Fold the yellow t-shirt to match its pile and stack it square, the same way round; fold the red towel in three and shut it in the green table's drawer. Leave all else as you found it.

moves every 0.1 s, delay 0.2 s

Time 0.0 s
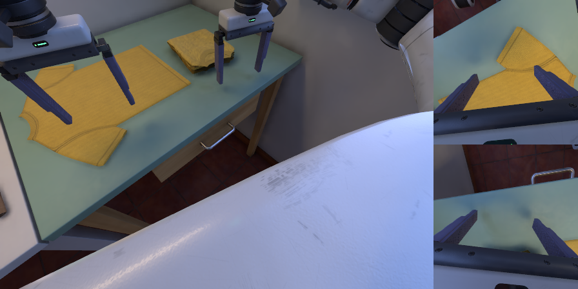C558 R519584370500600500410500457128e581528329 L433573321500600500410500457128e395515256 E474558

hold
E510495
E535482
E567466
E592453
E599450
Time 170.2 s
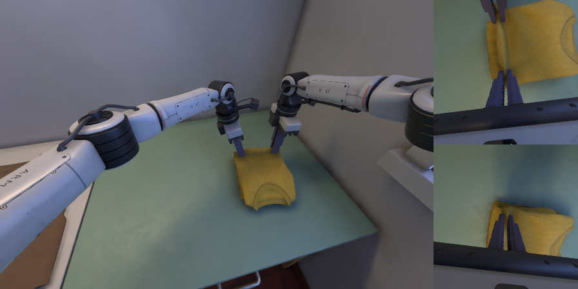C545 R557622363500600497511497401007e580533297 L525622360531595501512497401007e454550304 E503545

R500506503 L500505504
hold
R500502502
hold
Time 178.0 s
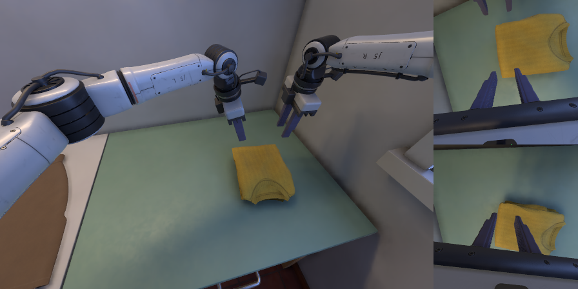C545 R559597365498599514511515402041e592515289 L522597361528594517511515402040e441537306 E503545

hold
B496500504
B485500517
B470499534
R497498498 L498498498500500499500 B456498548
L498498498 B448497557
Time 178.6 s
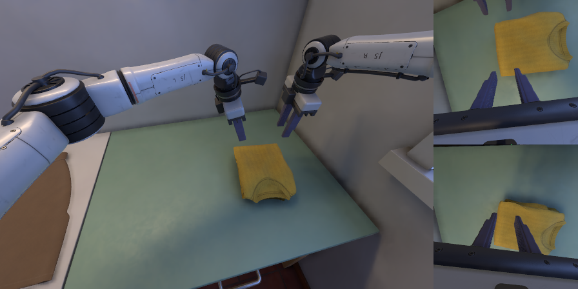C546 R559598365498599514511514402041e592514288 L522598361528594517511514402040e441537305 E503545

R499499499 L499499499 B445497560
B449498557
R501500500500499500500 L500500500 B457498548
B470498534
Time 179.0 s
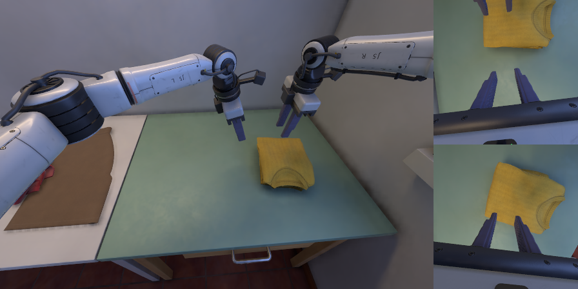C545 R559597365498599514511514402041e592515289 L522597361529594517511514402040e441537306 E503545

L502501501 B486499516
R502502502 B498500505
R502502502 L502502502 B502500506
B502500514
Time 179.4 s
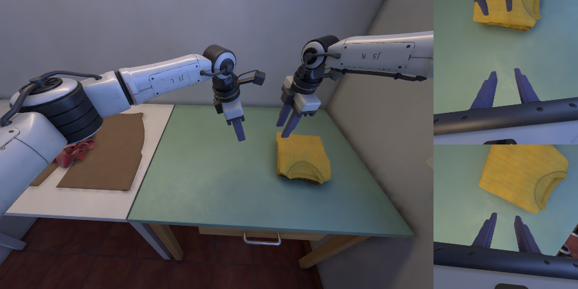C545 R559597365499599515512515402041e592515290 L522597361529594517511515402040e441537307 E503545

R499499499500501500500 B500500522
L499500500 B499500529
B499500536
R499500500 L499500500 B500500542
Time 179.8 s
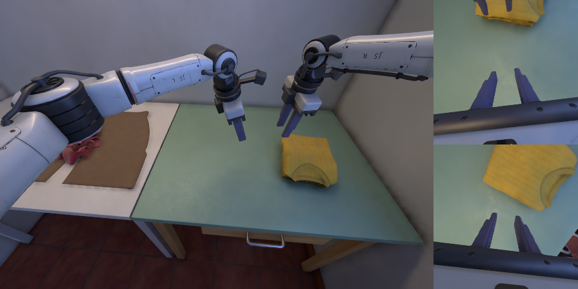C545 R559597365498599514511514402041e592515289 L522597361529594517511514402040e441537306 E503545

B500500547
R499500501 L499500500 B500500552
B500500558
R499500500500499500500 L499500500 B500500563
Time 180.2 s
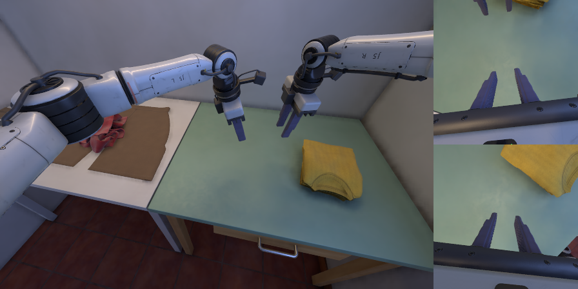C545 R559597365498599514511514402041e590515291 L522597361529594517511514402040e439537305 E503545

B500500567
B500501571
B500500574
B500500577
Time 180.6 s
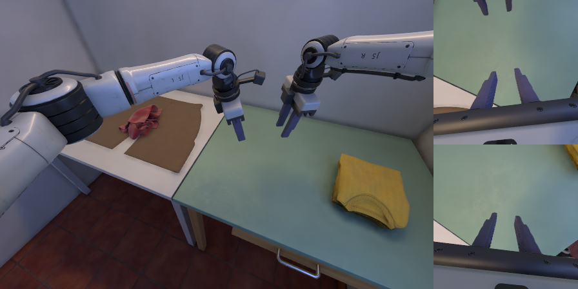C545 R559597365498599514512514402041e589515292 L521597361529594517511514402040e438537304 E503545

B500500579
B500500580
L499500500 B500500581
B500500582
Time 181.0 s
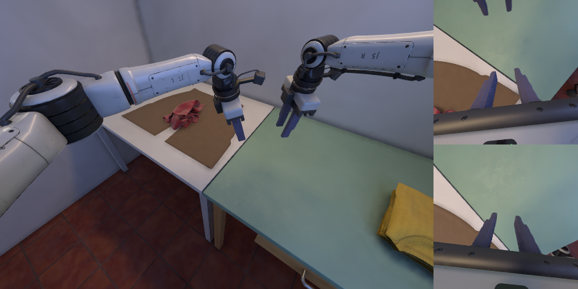C545 R559597365498599514512514402041e591515290 L521597361529594517511514402040e440537306 E503545

B500500582
R499500500 B500500581
B500500579
B500500577
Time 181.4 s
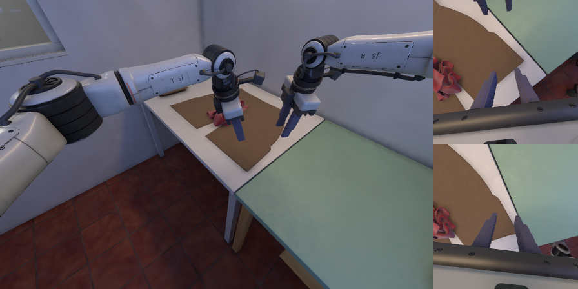C545 R559597365498599514512514402041e589515292 L521597361529594517511514402040e437537304 E503545

B500500574
B500500571
B500500568
R501499500 B500500564
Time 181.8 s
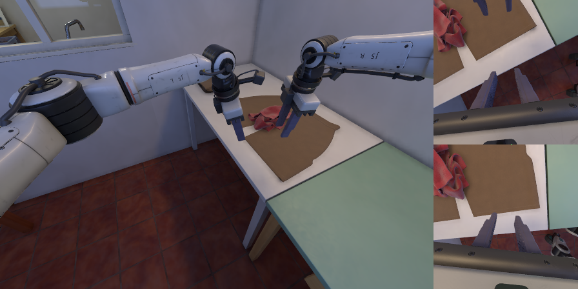C545 R559597365498599514512514402041e589515292 L521597361529594517511514402040e438537304 E503545

L501500500 B500500559
B500500554
B500500548
B500500542
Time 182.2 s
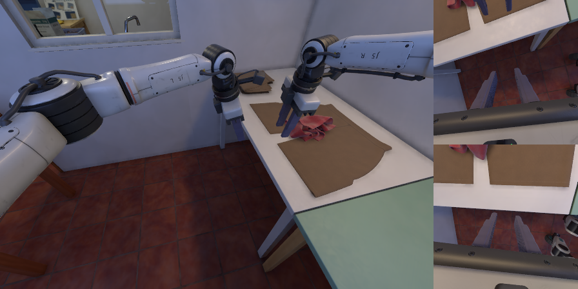C545 R559597365498599514512514402041e591515290 L521597361529594517511514402040e441537306 E503545

R501500500 B500500537
B500500530
L501500500 B500500523
B500500516
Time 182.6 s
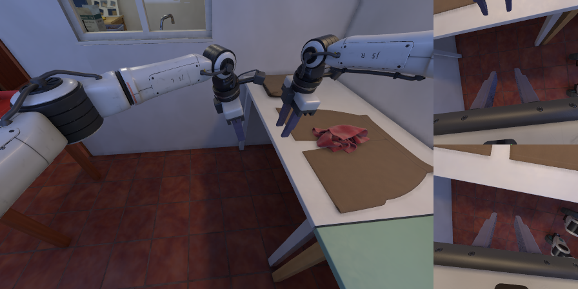C545 R559597365498599514512514402041e592515290 L522597361529594517511514402040e441537306 E503545

R502500499 L502500499 B500500510
hold
L500500500
R500501500
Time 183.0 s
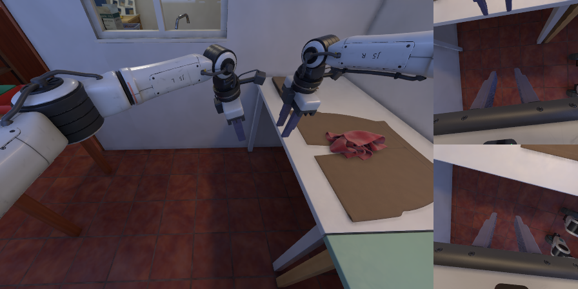C545 R559597365498599514512514402041e592515289 L522597361529594517511514402040e441537306 E503545

hold
L500500500
hold
hold
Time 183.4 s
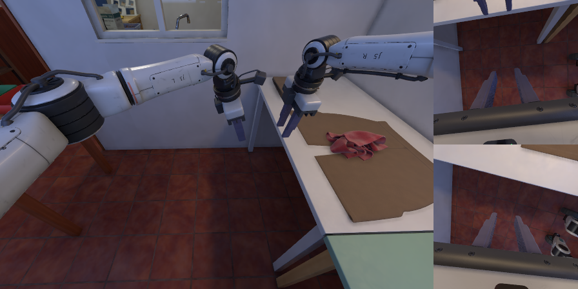C545 R559597365498599514512514402041e592515289 L522597361529594517511514402040e441537306 E503545

L500500500 B501500500
B505500500
B512500500
B521500500
B529500500
B536500499
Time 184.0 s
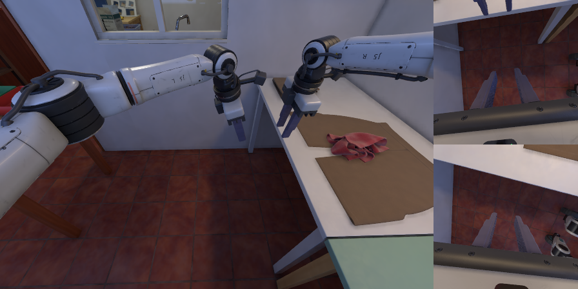C545 R559597365498599514512514402041e592515289 L522597361529594517511514402040e441537305 E503545

B542500499
B548500499
B554500500
B558500499
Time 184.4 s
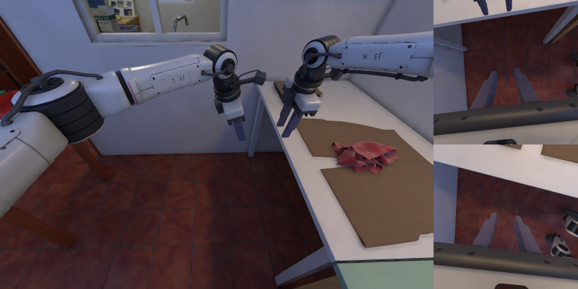C545 R559597365498599514512514402041e592515287 L522597361529594517511514402040e441537304 E503545

B562500499
B565500499
B567500499
B569500499
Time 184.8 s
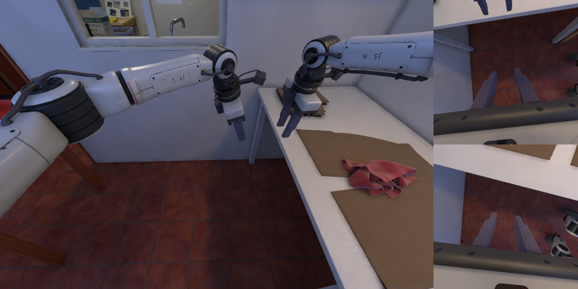C545 R559597365498599514512514402041e592515289 L522597361529594517511514402040e441537306 E503545

B569500499
B569500499
B567500500
B565500500
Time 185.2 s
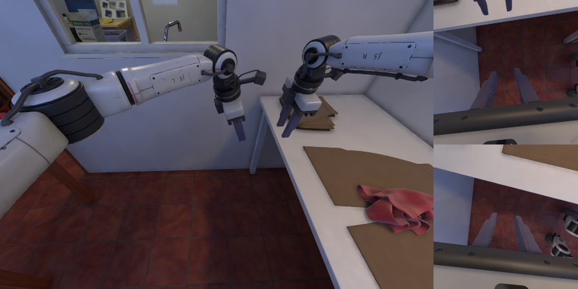C545 R559597365498599514512514402041e592515289 L522597361529594517511514402040e441537306 E503545

B562500499
B558500499
B553500499
B548500499
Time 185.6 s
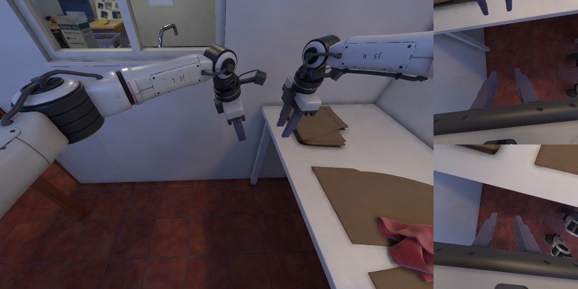C546 R559598365498599514512514402041e592515286 L522598361529594517511514402040e441537303 E503545

B542500500
B535500500
B528500500
B521500499
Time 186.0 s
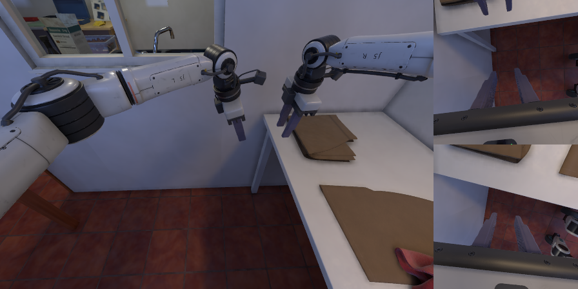C546 R559598365498599514512514402041e592515287 L522598361529594517511514402040e441537304 E503545

B513500499
hold
B501500497
B501500491
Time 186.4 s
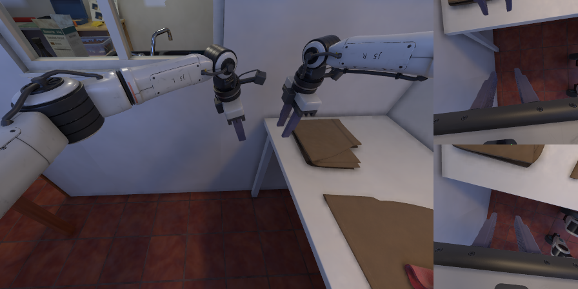C546 R559598365498599514512514402041e592515289 L522598361529594517511514402040e441537306 E503545

B503500484
B504500477
R501500500 L501500500 B505500470
B506499463
